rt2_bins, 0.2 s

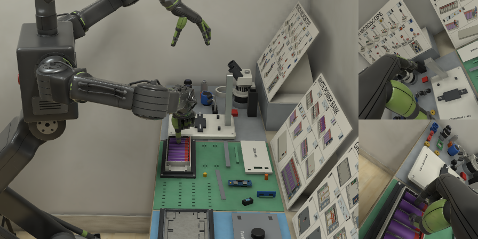R 427 -68 827, 1 0 -100, 20 98 0, 9, tips 15 31 124, 15 64 126, 7 45 62, -10 43 56, -22 42 51. L 490 68 1117, 0 0 -100, -100 0 0, 96, tips 15 12 123, 21 -106 124, 4 -106 125, -13 -107 122, -28 -104 102. Base. Camera 112 -1842 1743, 16 89 -43, 98 -17 1

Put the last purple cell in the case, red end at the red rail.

0 129 126 134 128 128 128 228 128 128 128 128 128 128 128 128 129 128 128 128 128 128 128 128 128 128 128 128 128 0 128 128 128 128 128 128 128 128 128 128 128 128 128 128 128 128 128 128
